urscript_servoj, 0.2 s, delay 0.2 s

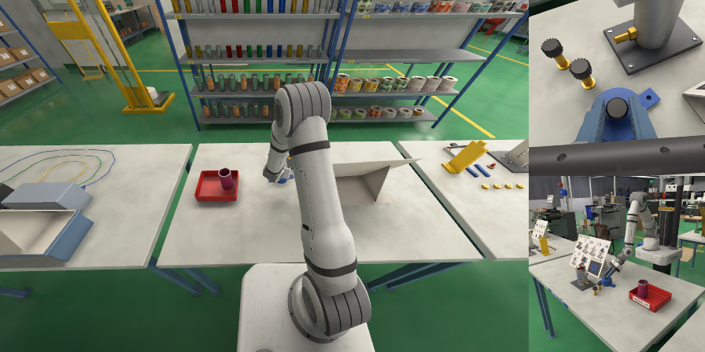R joints -15 41 122 -131 33 -19, 636 58 928, 68 -25 -69, -34 -94 0, 28. Torso joints 575. Base. Head 0 49. Camera 2 150 1604, 66 0 -75, 0 -100 0
servoj([-0.2608, 0.7134, 2.1215, -2.2837, 0.5816, -0.3243])
rq_move(191)
set_torso([0.575])
set_base([0.000, 0.000, 0.0000])
set_head([-0.0017, 0.8485])

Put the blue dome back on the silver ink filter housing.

servoj([-0.2608, 0.6978, 2.1248, -2.2703, 0.5740, -0.3401])
rq_move(253)
set_base([0.000, 0.000, -0.0006])
